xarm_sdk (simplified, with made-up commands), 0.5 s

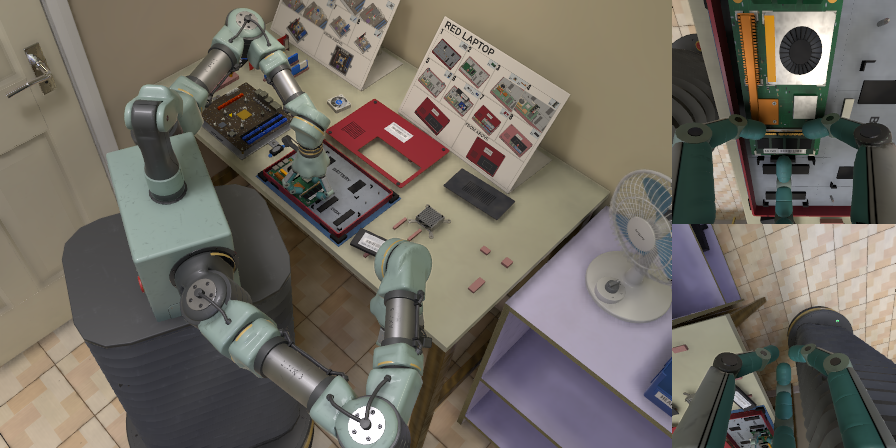R 347 -316 990, 0 0 -100, -92 39 0, 13, tips 0 -15 146, 13 7 146, -13 7 147. L 380 219 820, 0 0 -100, 62 79 0, 44, tips 0 30 133, 26 -15 133, -26 -15 132. Base. Camera -3 -848 2136, 24 57 -79, 93 -37 1
right.set_servo_cartesian([346.5, -316.0, 989.7, -179.8, 0.0, -112.9])
right.set_gripper_position(81)
right.move_thumb(0.0, -15.1, 146.4)
right.move_index(12.7, 7.3, 146.5)
right.move_middle(-12.8, 7.0, 146.6)
left.set_servo_cartesian([379.8, 218.9, 819.8, -179.9, 0.0, 141.8])
left.set_gripper_position(264)
left.move_thumb(0.0, 30.5, 132.9)
left.move_index(25.8, -14.9, 132.5)
left.move_middle(-26.0, -15.0, 132.2)
base.move(0.0, 0.0, 0.0)

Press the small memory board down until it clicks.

right.set_servo_cartesian([346.6, -316.1, 989.6, -179.7, -0.1, -112.9])
right.set_gripper_position(82)
right.move_thumb(0.0, -15.2, 146.4)
right.move_index(12.9, 7.5, 146.6)
right.move_middle(-13.1, 7.2, 146.7)
left.set_servo_cartesian([379.4, 219.8, 825.1, -179.9, 0.0, 141.8])
left.set_gripper_position(279)
left.move_thumb(0.0, 31.1, 133.2)
left.move_index(27.1, -15.5, 132.4)
left.move_middle(-26.8, -15.7, 132.1)
base.move(0.1, 0.0, 0.0)
